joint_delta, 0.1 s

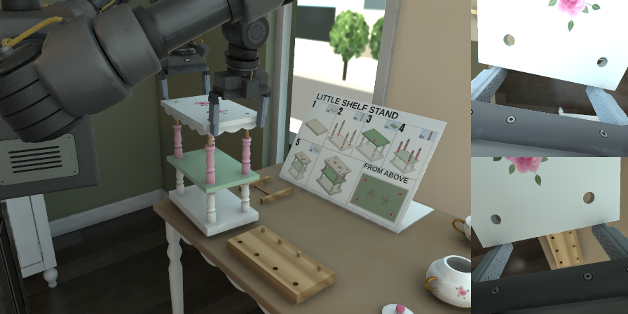R joints 116 10 -100 110 -69 22 -86, 441 -29 286, -2 10 -99, 99 17 0, 110. L joints 123 41 -106 136 -70 20 -74, 396 227 286, 2 -11 -99, -99 -17 0, 110. Torso joints 738. Base. Camera 110 -825 567, 35 86 -38, 93 -38 1

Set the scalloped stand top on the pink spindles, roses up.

R480497496507513473508500 L474501496504511468503500 B500500500
